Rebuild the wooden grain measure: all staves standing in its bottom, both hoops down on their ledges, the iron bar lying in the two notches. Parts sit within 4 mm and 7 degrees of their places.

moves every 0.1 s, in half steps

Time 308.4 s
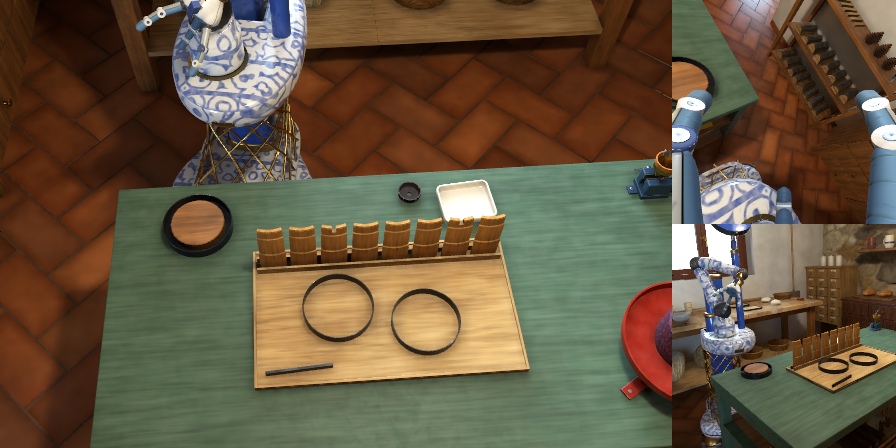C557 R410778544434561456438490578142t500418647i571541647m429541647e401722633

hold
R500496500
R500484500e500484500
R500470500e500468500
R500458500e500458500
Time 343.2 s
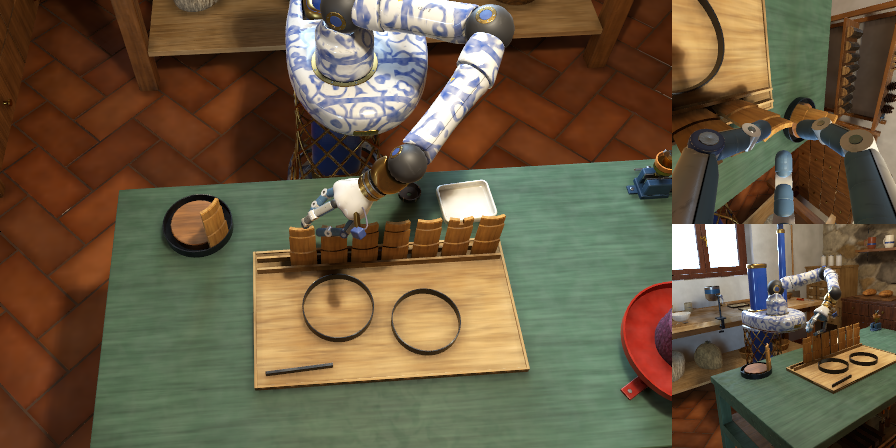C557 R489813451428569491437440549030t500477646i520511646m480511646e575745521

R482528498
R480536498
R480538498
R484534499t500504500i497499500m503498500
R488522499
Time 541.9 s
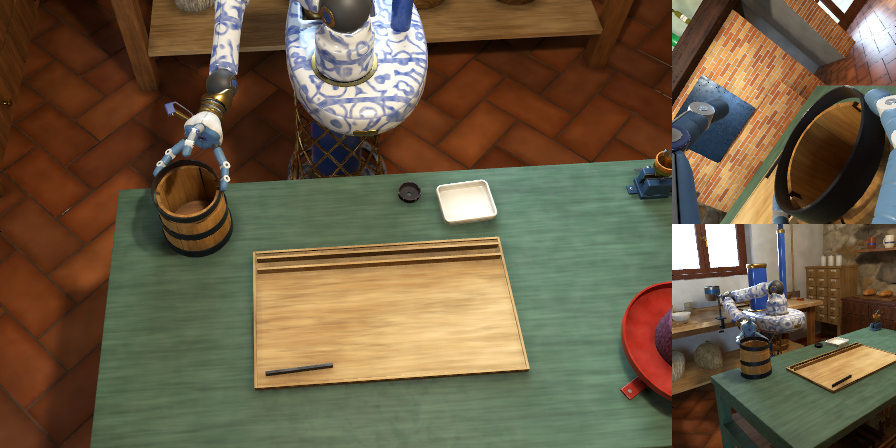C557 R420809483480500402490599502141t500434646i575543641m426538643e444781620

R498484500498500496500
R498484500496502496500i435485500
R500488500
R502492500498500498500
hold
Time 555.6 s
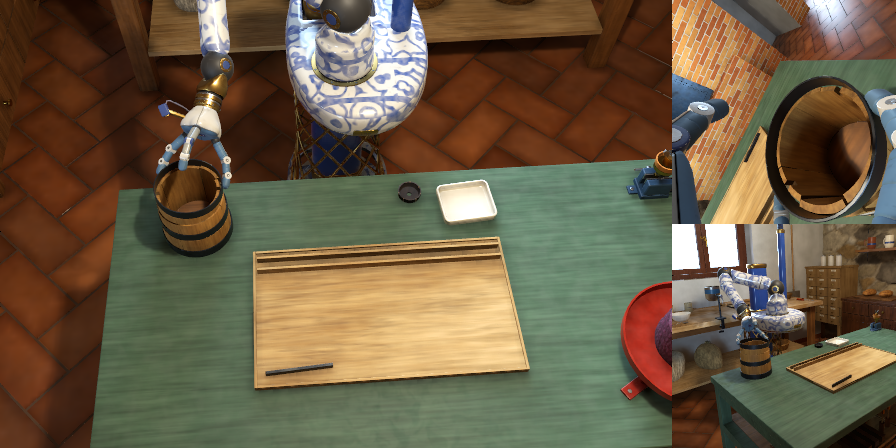C557 R420811481479535409499593536141t500434646i575543641m427538643e435739603

hold
hold
hold
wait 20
R498502498496500502500
R500500498492502503500
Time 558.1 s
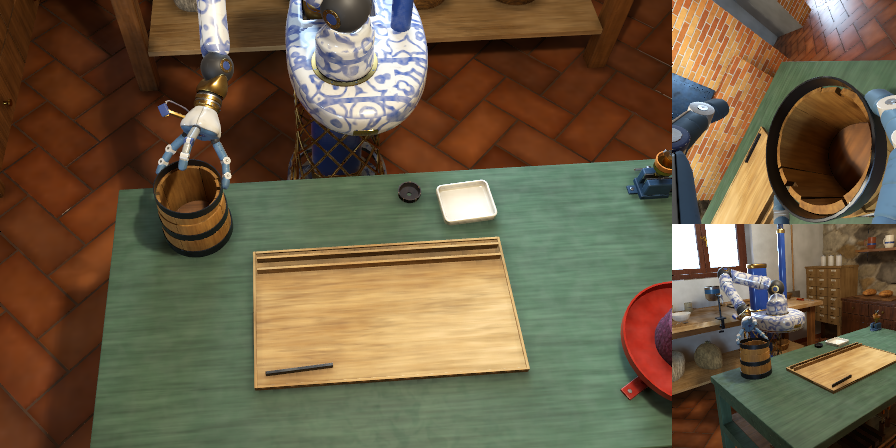C557 R420811481479534408499594535141t500434646i575543641m427538643e435740604

R498500500490502501500
R498500500490500501500
R500502502488500503500
R500502502488500503500
R500500502488500501500
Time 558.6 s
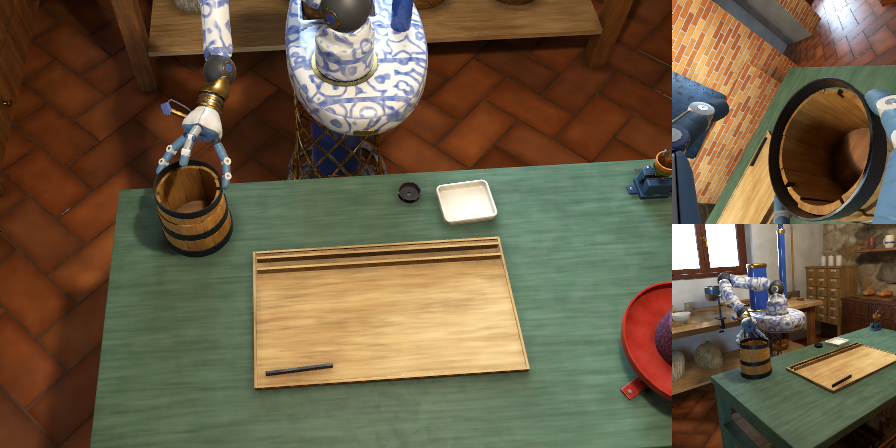C557 R420811482479525406497596527141t500434646i575543641m427539643e436750609

R500500502488502501500
R500500500488502501500
R500500500490500501500
hold
hold
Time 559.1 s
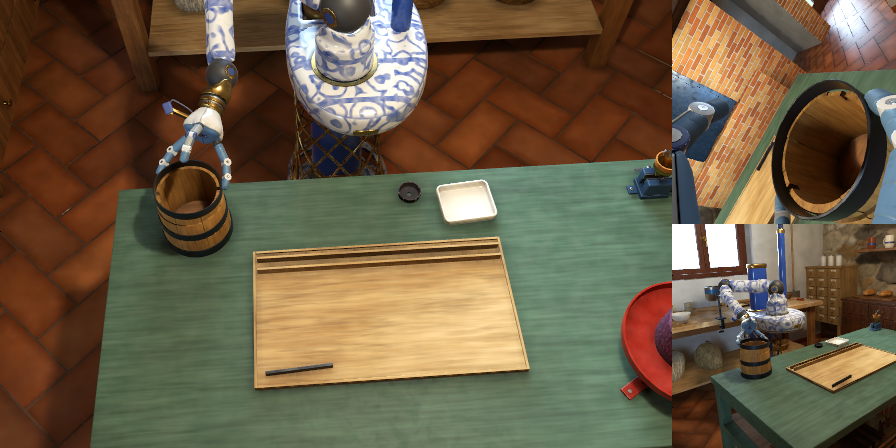C557 R420810483478518404497598519141t500434646i575543641m427540643e437759614

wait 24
R500500498
R498500496
R497502494502500500500
R497502492506500497500
R497502492510500497500
R497502490512500497500
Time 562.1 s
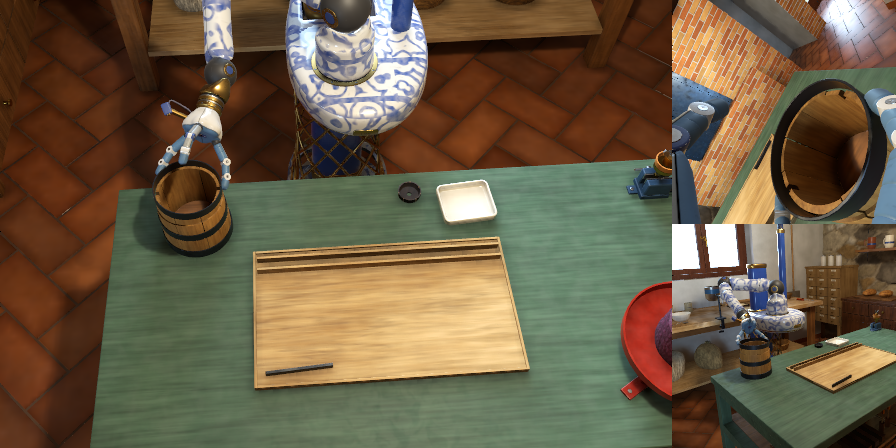C557 R419811482478523405498597524141t500434646i575543641m427540643e436753611

R497504490512500495500
R497506492512500495500i434488499
R497504494514500495500
R497504494513500493500
R495506494512500495500
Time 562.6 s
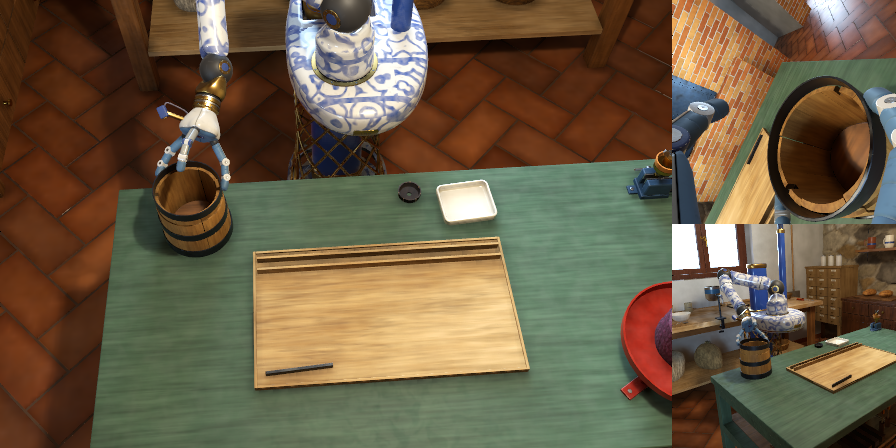C557 R419811481480535409502593535141t500434646i575542641m427540643e434741603

R497504494508500495500i433490499
R499502494504500498500
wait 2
Ri432491499
hold
R500504496500500498500
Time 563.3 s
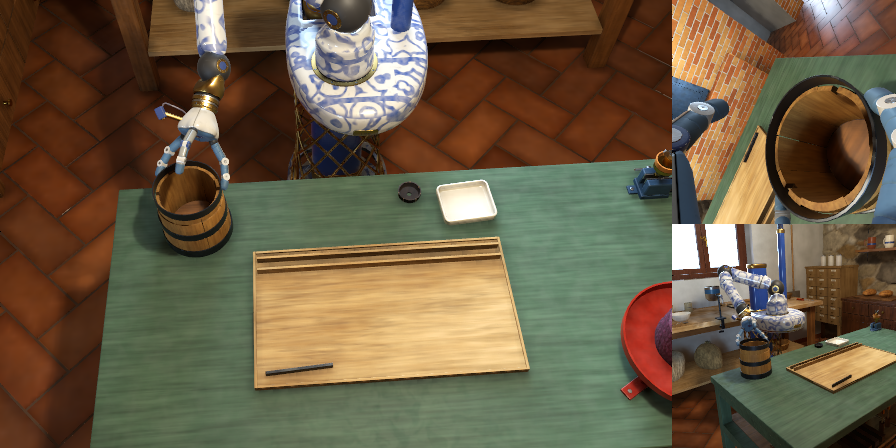C557 R419812480480539410503592539141t500434646i575542641m427540643e435737601

hold
Ri432492498
R500502496
hold
hold
Ri431492498
Ri431493498
hold
hold
hold
hold
Ri431494498
hold
Ri430494497
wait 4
R500506498t500496500i467497508m531499506
R500508498t500502500i483496506m515498505
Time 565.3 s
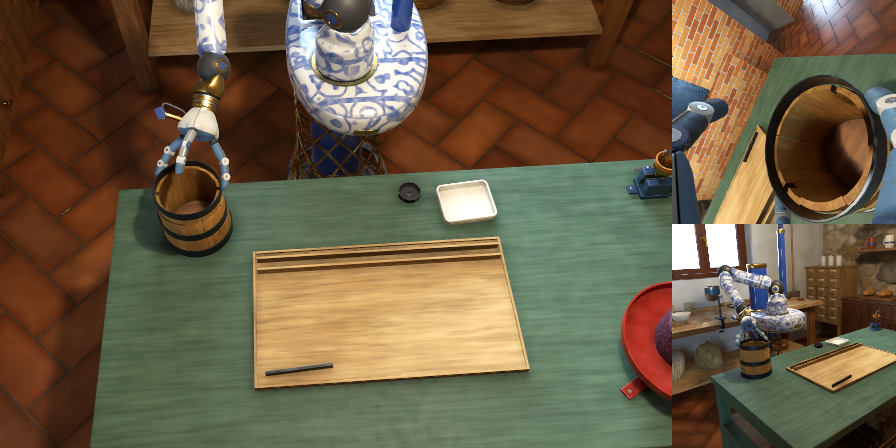C557 R419812481480539410504592540142t500432646i576542641m427540643e435737601

R500510498504500498500t500497501i481492507m516494506
R498512496508500495500t500511502i467484508m531485507
R497512494508500495500t500524501i450475505m548476504
R499510494506500495500t500534499i438472500m561472499
Ri437476499m561475498
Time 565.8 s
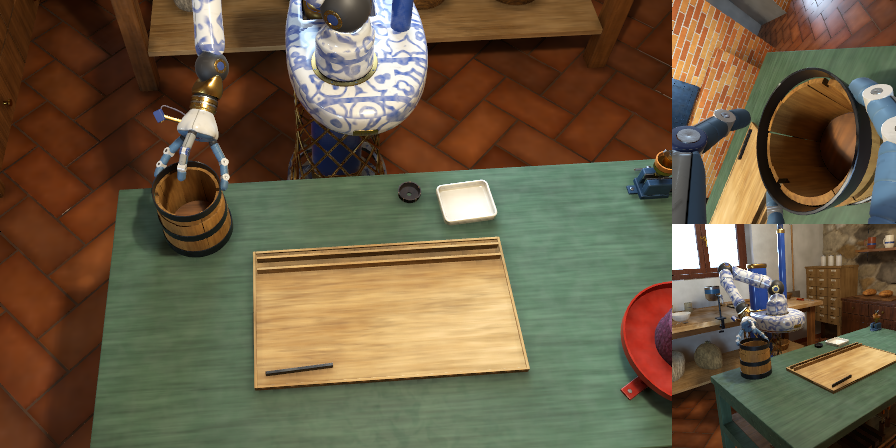C557 R419814481481545413506589545115t500460648i575525644m427526645e435733597

R499504494i437480498m561479497
Rt500503500m561482496
Rt500499500
hold
Rt500464500i485507503m515505502
Rt500475500i471507502m528505501
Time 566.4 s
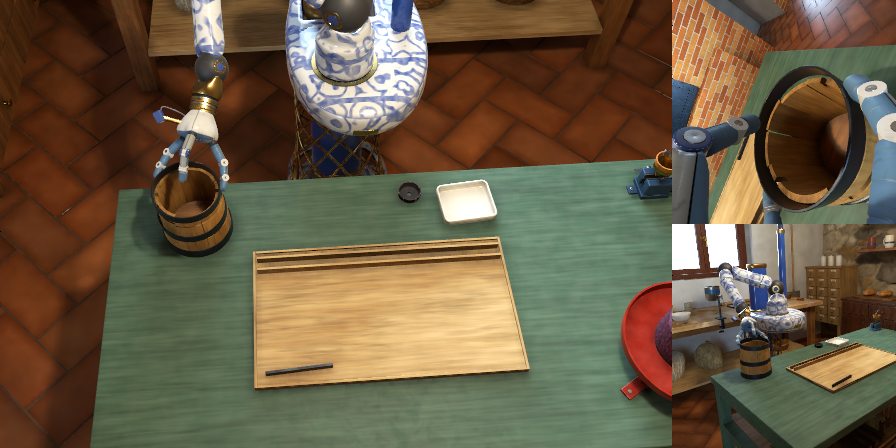C557 R418814481481546413506589545115t500459648i575522644m426523645e434733597

Rt500478499i471509502m527507502
Ri468506502m531504502
Ri465504503m535501503
Ri462503503m539499503
Ri458503503m542497503
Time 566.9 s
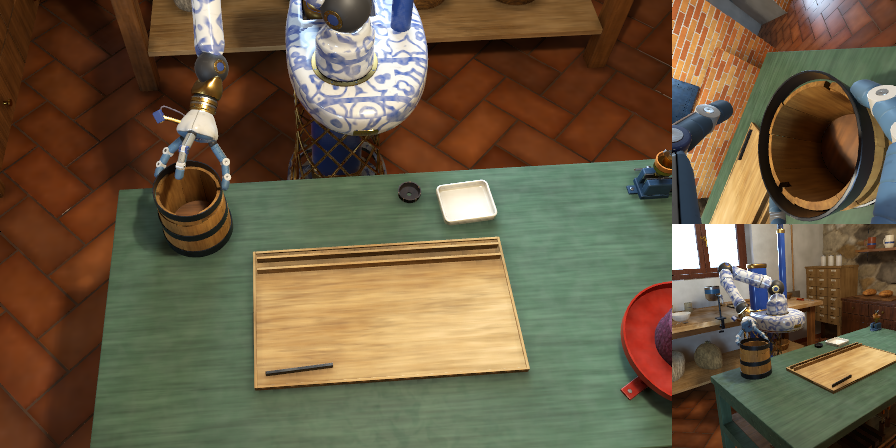C557 R419814480481545413506589545133t500437647i574528642m425533641e434733597

Ri455503503m546496503
Ri452503502m549495502
Ri448502501m553494501
Ri445502501m556493501
Ri442502500m559493501
Ri439502499m562493500
Ri437502498m564492499
Ri434502498m565493499
Ri432503497m566494498
Ri431504497m566495498
Ri430506495m567496497
Rm568497497
hold
Rm569498496
Rm569499496
Rm570500496
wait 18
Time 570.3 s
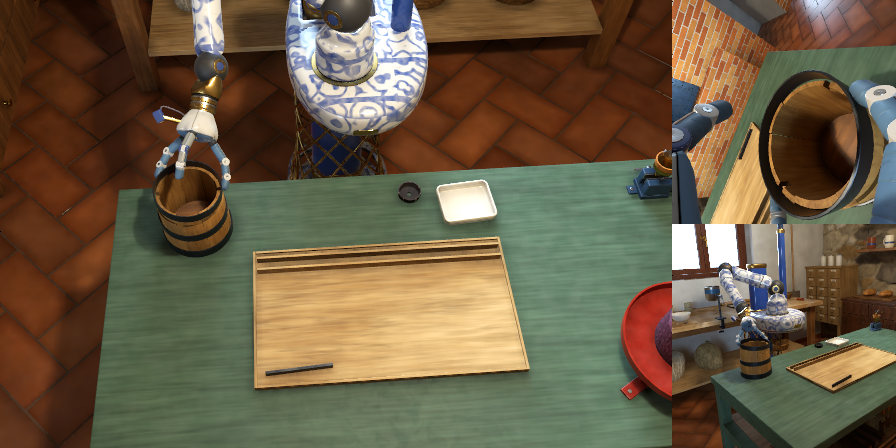C557 R419814480482545413506589545133t500437647i574528642m426534642e434733597

hold
R500504498500500500500
hold
Ri431506495
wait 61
R500508498500500496500
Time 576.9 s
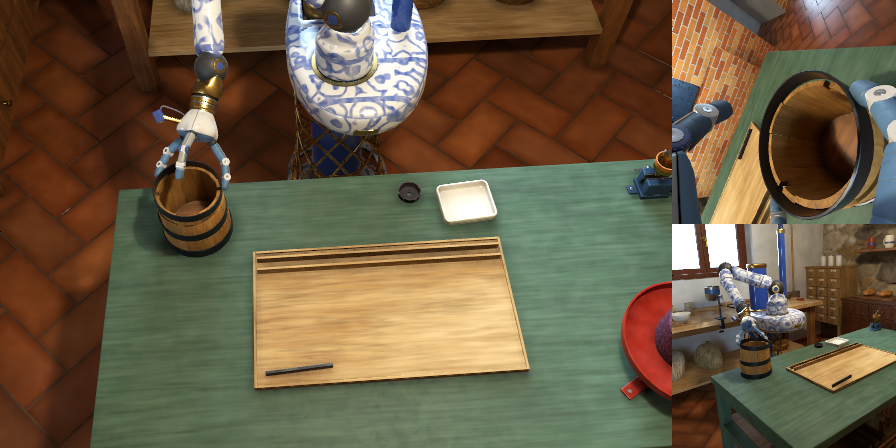C557 R419814480482546413506589545133t500437647i574528642m426534642e435732597

R498510498497500494500
R498512498497500492500
R496512498497500492500
R496514496497498492500m569500495
R498516496
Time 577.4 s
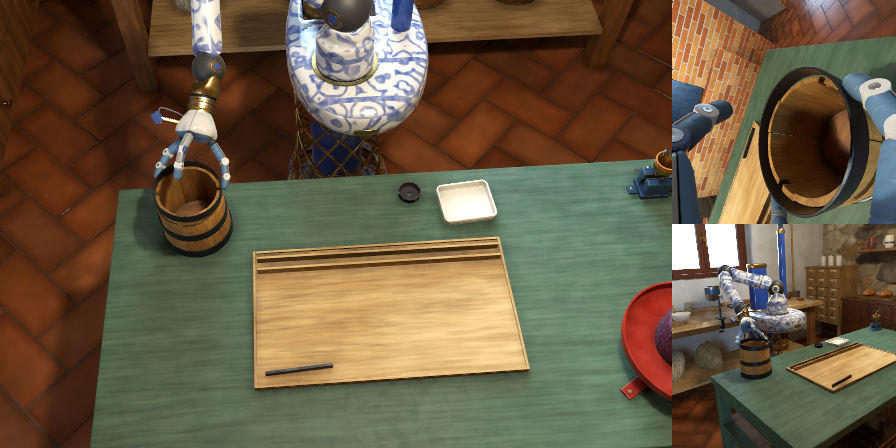C557 R418815481484545412512589544131t500437647i575518642m427534643e434737600

R498518496
R499518494
hold
R499516492
hold
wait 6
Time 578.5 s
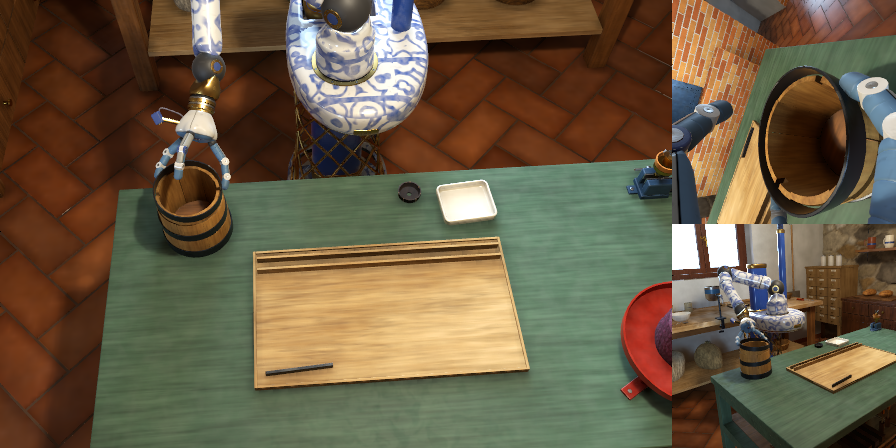C557 R418816481484546412511589544130t500437647i574517642m427534643e434737600

hold
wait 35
R499510492500498500500
R501506492500498504500
R501500492499496508500
R501496492499496510500
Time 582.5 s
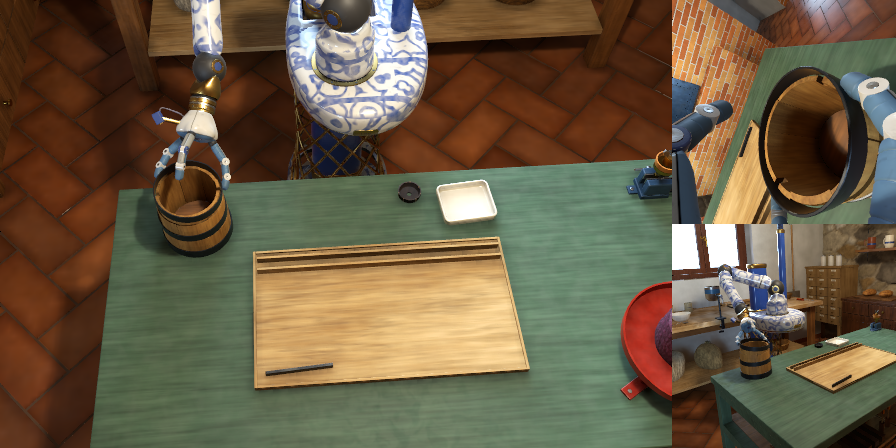C557 R419815481484546413508589545131t500437647i575518642m427534643e434735599

R501492492499496512500
R501490494501496514500i430513495
R500492498501496512500
R498496502m569496495
R496500504498500504500
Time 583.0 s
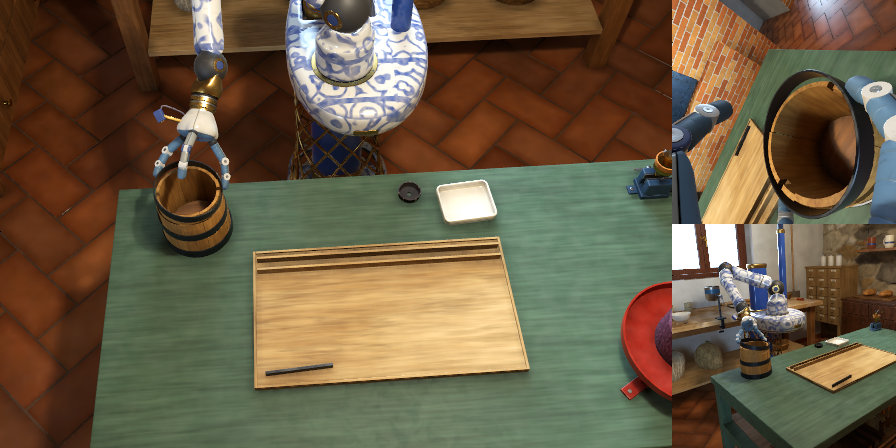C557 R419813481483546413501589546134t500437647i575523643m429545642e435733598

R496500504m567489496
Rm566489495
hold
Rm565486496
Rm564485496
Rm564484496
Rm563483497
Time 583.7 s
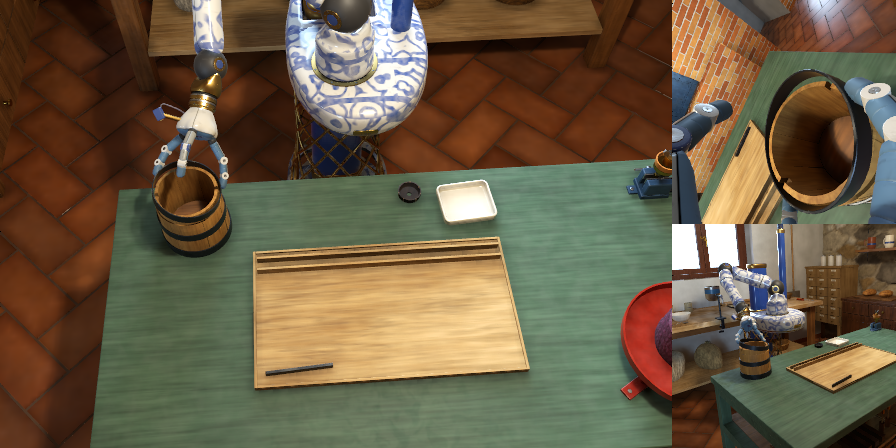C557 R418813481482545412500589545133t500437647i573524643m431548642e435733599

hold
Rm562482497
Rm562481497
R500502500m561480497
Rm561480498
Rm561479498
Rm560479498
Rm560478498
Rm560478498
Rm559477499
Rm559477499
Rm559476499
Rm558476499
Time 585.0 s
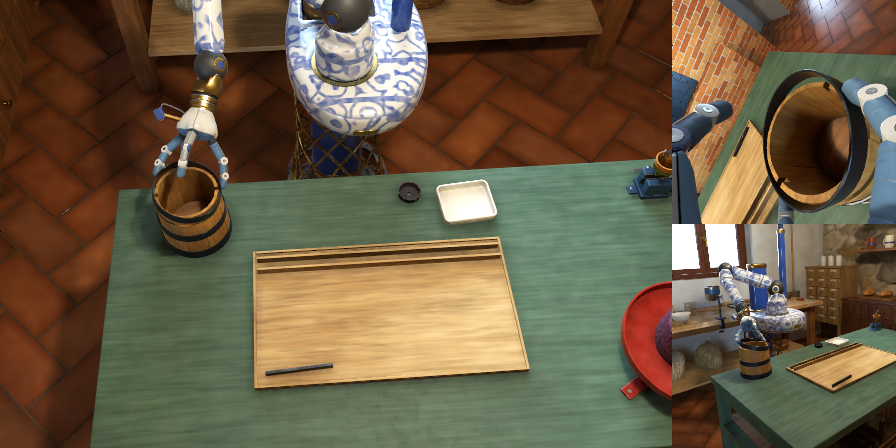C557 R418813481481545413499589546131t500437647i572522644m429544642e435733598

Rm558476499
Rm558476499
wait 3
Rm559477499
hold
R500500500
